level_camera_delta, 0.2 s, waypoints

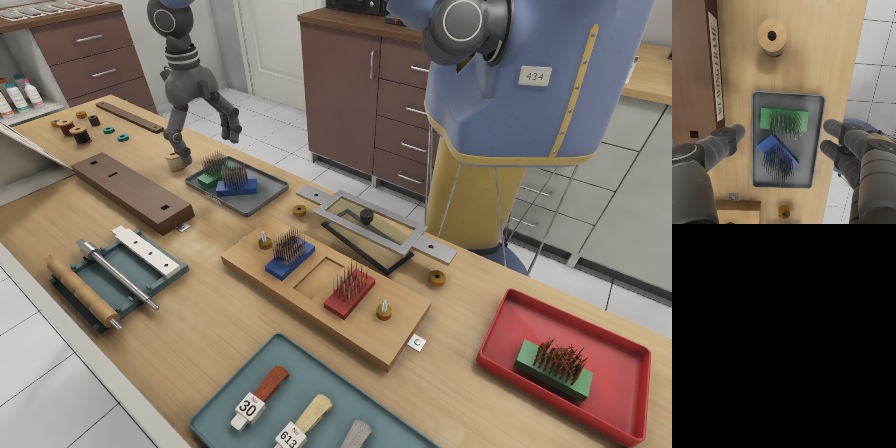R -297 414 751, 1 100 2, 60 -2 80, 101, tips 0 -63 176, 15 61 178, -15 61 178. Base. Camera 512, -1 66 75, 100 1 0

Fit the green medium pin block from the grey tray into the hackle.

R500504500500500500499t500501500i500499500m500499500 B500500500
